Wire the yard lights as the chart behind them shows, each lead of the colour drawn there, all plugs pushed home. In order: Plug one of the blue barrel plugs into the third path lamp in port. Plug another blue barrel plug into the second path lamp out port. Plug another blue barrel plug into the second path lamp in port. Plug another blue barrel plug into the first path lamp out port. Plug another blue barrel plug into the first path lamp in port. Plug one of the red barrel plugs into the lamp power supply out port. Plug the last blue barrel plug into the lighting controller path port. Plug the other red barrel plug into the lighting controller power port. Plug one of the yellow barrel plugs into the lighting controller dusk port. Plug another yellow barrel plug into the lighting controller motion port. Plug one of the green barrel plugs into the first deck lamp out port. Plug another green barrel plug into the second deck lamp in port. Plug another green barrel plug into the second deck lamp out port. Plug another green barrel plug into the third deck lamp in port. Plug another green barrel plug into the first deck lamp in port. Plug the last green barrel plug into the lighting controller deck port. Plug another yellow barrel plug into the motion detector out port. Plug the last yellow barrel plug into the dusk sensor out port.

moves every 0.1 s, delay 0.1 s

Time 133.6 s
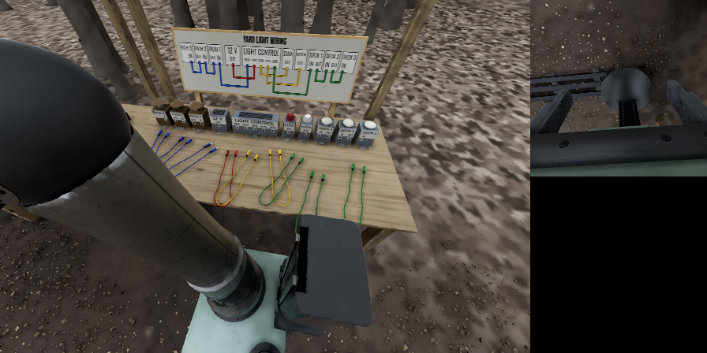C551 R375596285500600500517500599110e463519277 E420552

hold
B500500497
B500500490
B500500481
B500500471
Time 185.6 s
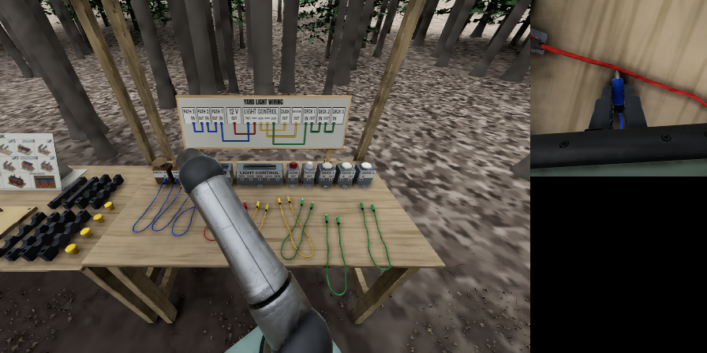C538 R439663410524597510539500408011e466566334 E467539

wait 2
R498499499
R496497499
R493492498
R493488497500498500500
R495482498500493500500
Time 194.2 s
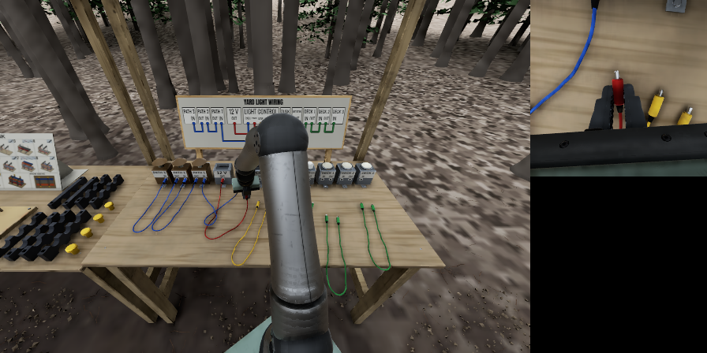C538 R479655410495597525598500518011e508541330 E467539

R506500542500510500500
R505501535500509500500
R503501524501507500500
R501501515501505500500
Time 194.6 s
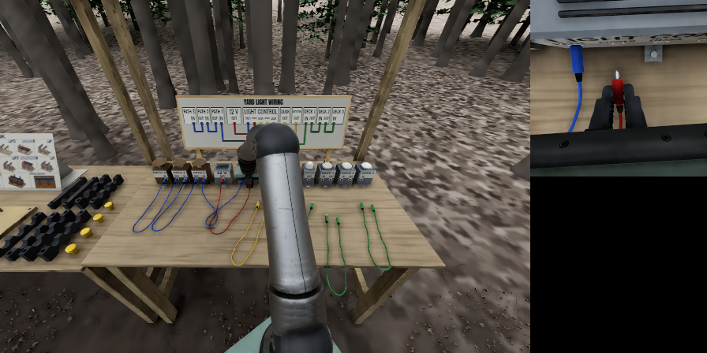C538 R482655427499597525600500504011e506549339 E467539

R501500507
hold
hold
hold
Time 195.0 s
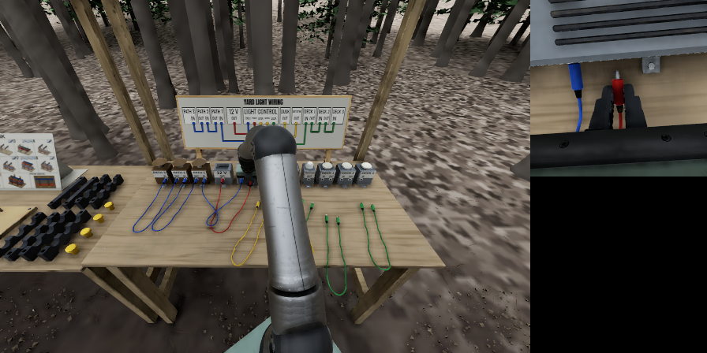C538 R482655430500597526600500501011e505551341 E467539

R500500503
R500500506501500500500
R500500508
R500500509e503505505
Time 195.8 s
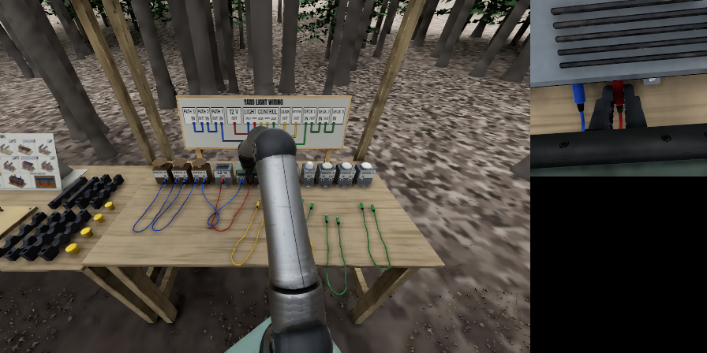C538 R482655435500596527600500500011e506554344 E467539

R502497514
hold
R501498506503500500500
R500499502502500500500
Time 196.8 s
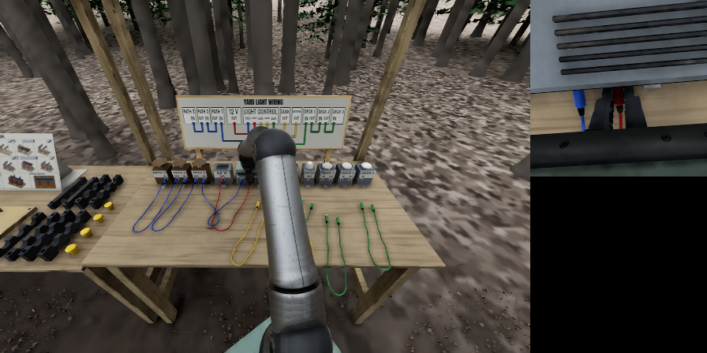C538 R482655435500596527600500500011e506555344 E467539

hold
hold
R500497498
R501490495
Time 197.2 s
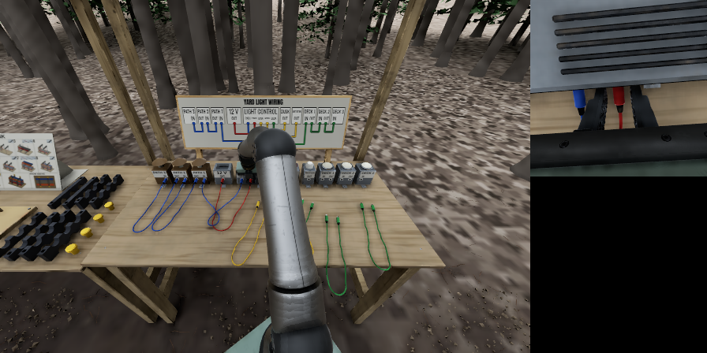C538 R482655435500596527600500500026e506555344 E467539

R503487486500501500500
R508488471500504500500
R512493459500506500500
R515500454499507500500
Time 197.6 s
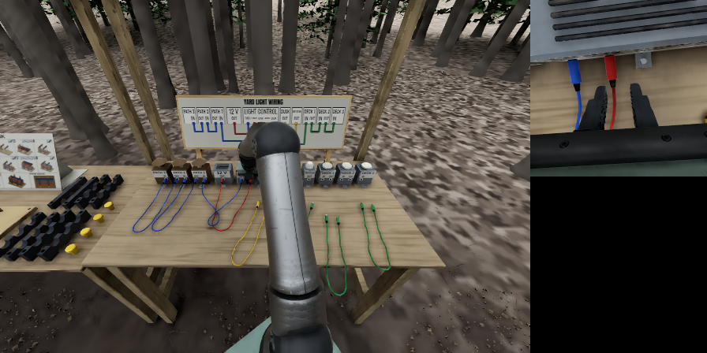C538 R484650426501596527600500496026e507548338 E467539

R514505456499508500500
R513505460499508500500
R510503469499507500500
R507502480499506500500
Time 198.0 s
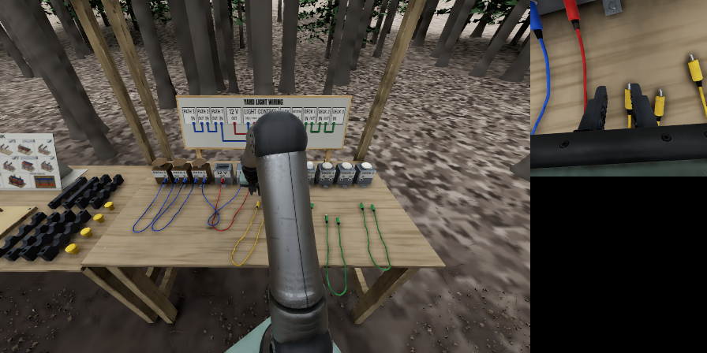C538 R490652407504596526599500485026e507538326 E467539

R504502489499505500500
hold
hold
hold
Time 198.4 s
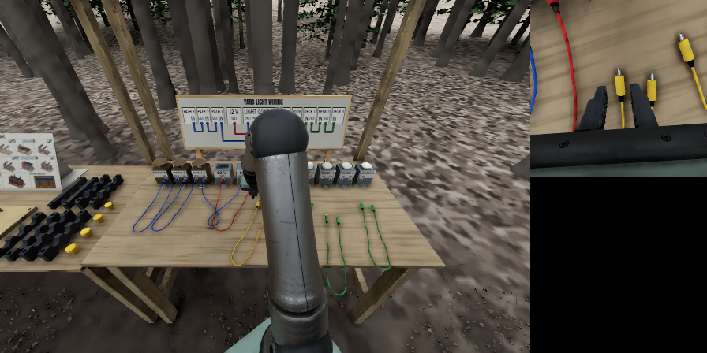C538 R492652403505597525598500479026e506536322 E467539

R500506500
R500514500500499500500
R500521500
R501523499
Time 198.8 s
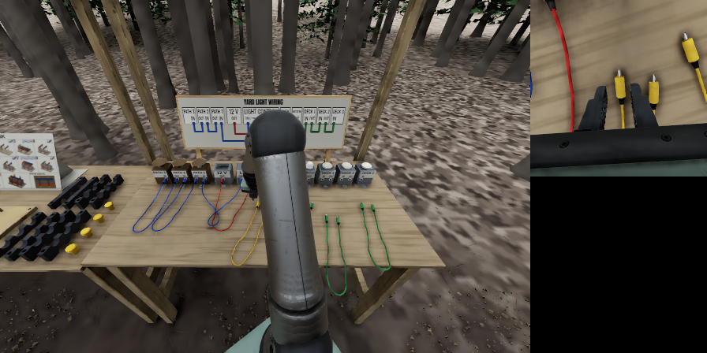C538 R492656403505597525598500480026e506537324 E467539

R501518500
R501511500
R500505500
hold
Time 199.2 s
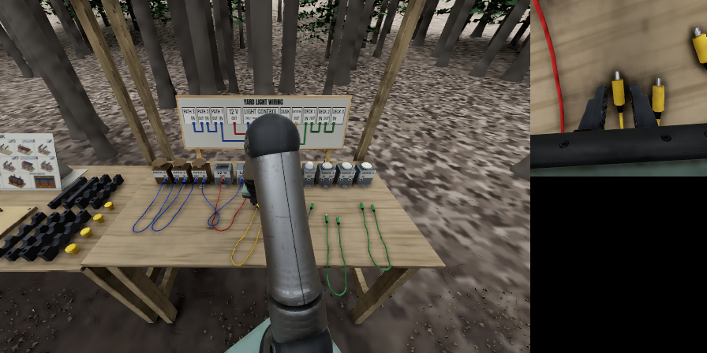C538 R492663403505597525598500480026e504540328 E467539

hold
R500500500500499500474
hold
hold
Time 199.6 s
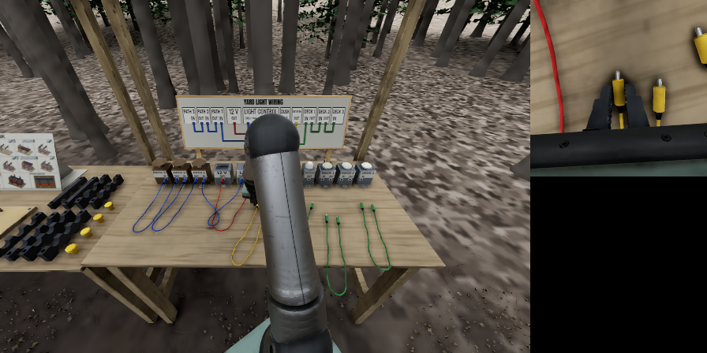C538 R492663403505597525598500481011e504541328 E467539

hold
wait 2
R500494500
R500487502500499500500
R501481513500497500500
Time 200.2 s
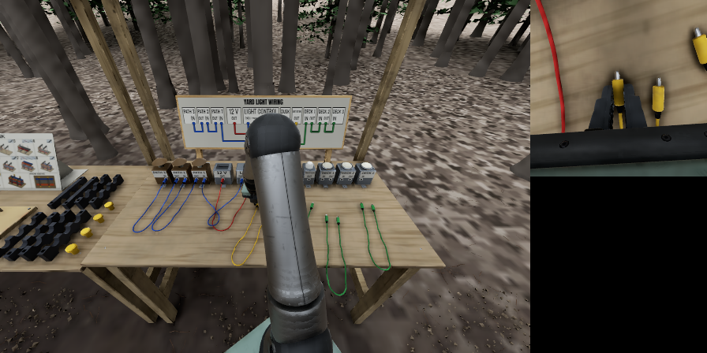C538 R492662403505597525598500481011e504540328 E467539

R502479526500495500500
R502486537500493500500
R502494543500492500500
R502500541500493500500
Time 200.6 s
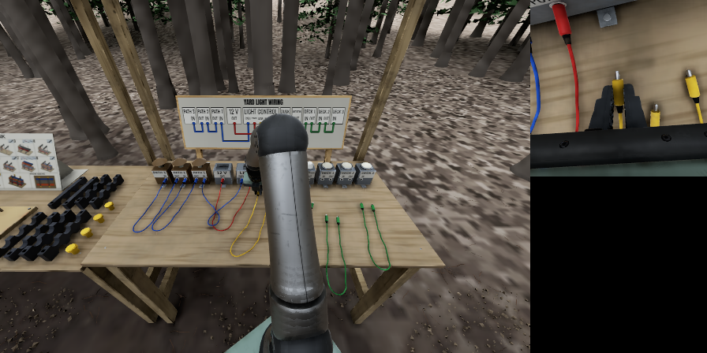C538 R493655416503597525599500490011e508541330 E467539

R502501533500493500500e510518522
R501501523501494500500e509513515
R501501515501496500500
hold
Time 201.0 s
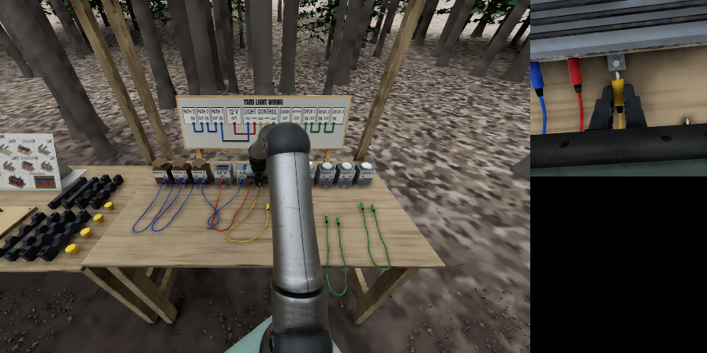C538 R493655429500597525600500499011e512549340 E467539

R500500502
hold
hold
R500500503
R500500506501500500500
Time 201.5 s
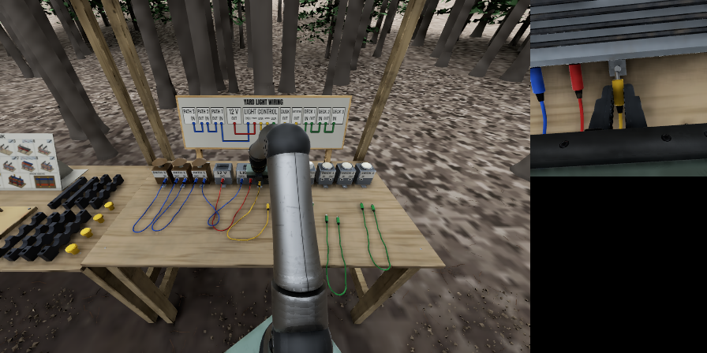C538 R493655430500597526600500500011e512550341 E467539

R500500508
R500500509
R500500510501500500500
R500499510
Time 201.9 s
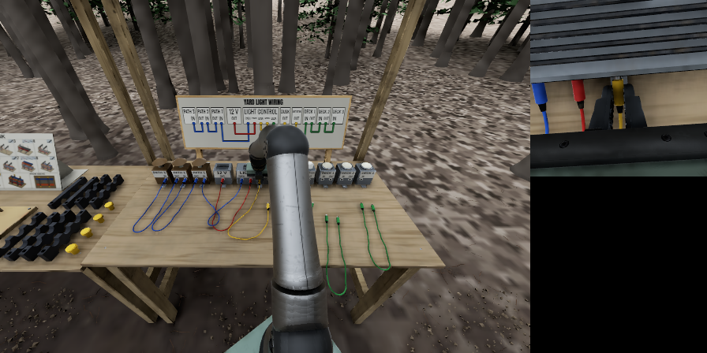C538 R493655434500596527600500500011e512552343 E467539

R500498512502500500500
R501498513504500500500
R501497512
hold
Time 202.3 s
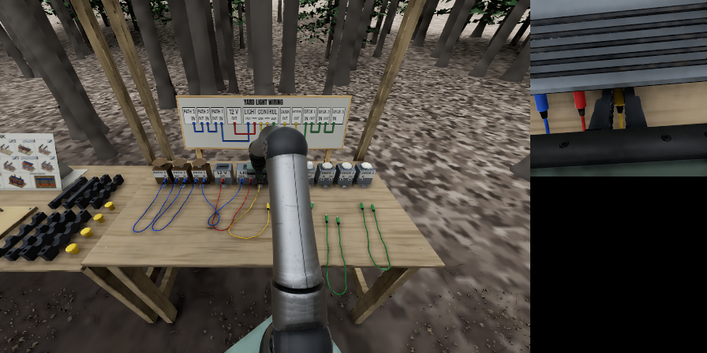C538 R493655436500596527600500500011e512554344 E467539

R500498506503500500500
R500499502502500500500
R500500500501500500500
R500500500
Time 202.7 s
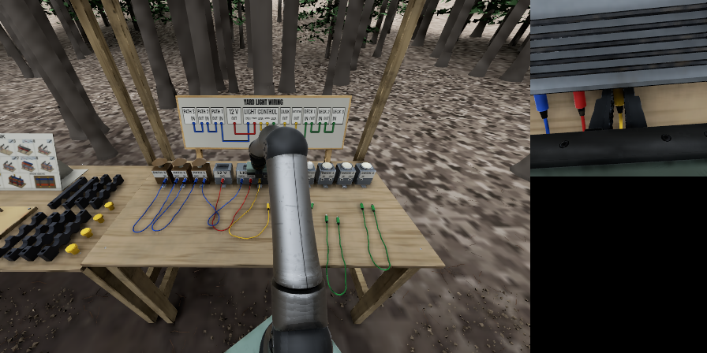C538 R493655435500596526600500500011e512553344 E467539

R500500500500500500500
hold
hold
R500500499500500500515
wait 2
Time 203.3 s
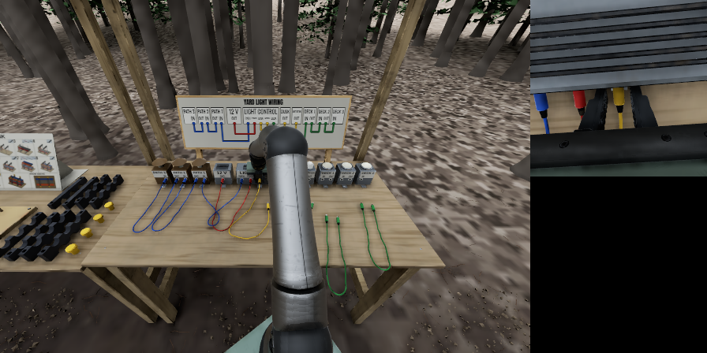C538 R493655435500596526600500500026e512553344 E467539

hold
R500499500
R500493497
R503486492
R515483480500498500500
R526486469500496500500
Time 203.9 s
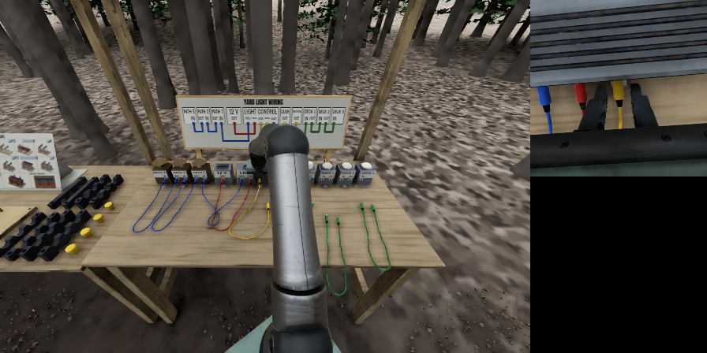C538 R494652433500596527600500500026e513551341 E467539

R534493463500495500500
R536502461499494500500
R533507465499494500500
R528509470499494500500
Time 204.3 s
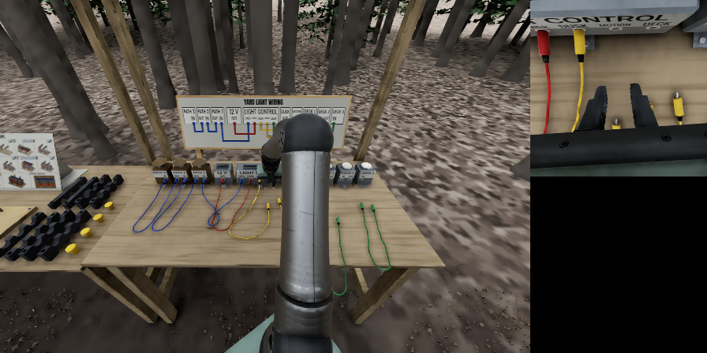C538 R508649418498596527600500508026e521540330 E467539

R520508479499495500500
R513505487500496500500
R505502494
hold
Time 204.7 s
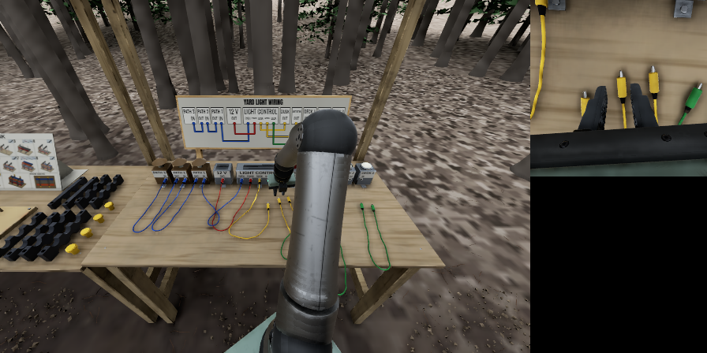C538 R517652409496596526599500515026e527537325 E467539

R500501500499500500500
hold
hold
R500506500
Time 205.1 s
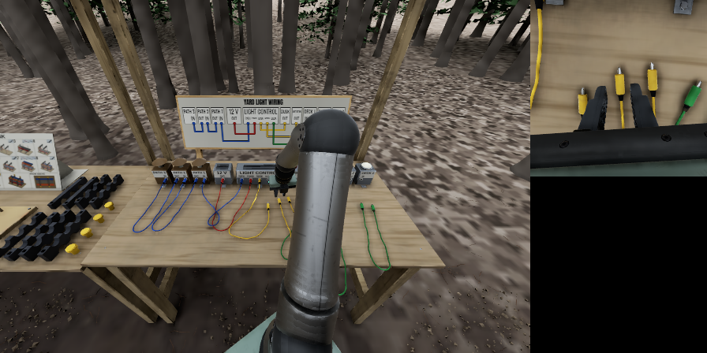C538 R517652408496597525599500516026e528537325 E467539

R500514500
R501521501500501500500
R501523501
R500518500
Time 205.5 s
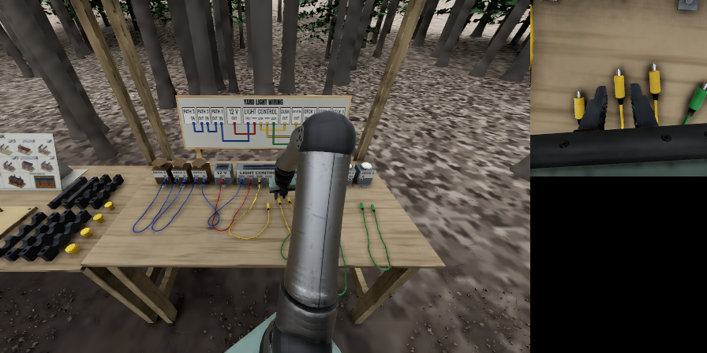C538 R518658408496597525599500515026e528539328 E467539

R500511499
R500505500
hold
hold
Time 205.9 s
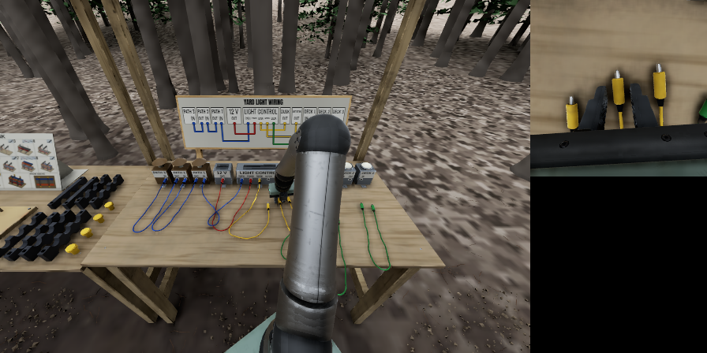C538 R518663408496597525599500515026e527542331 E467539

R500500500500500500474
hold
hold
hold
